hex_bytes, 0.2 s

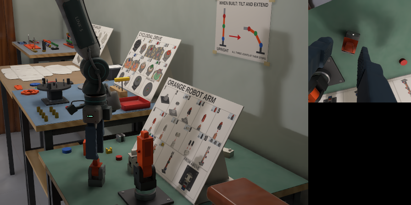R -170 463 1111, 0 100 0, 13 0 99, 50. Base. Camera 567, 0 27 96, 100 0 0

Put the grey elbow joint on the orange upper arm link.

8068018FA80080080072D800800800
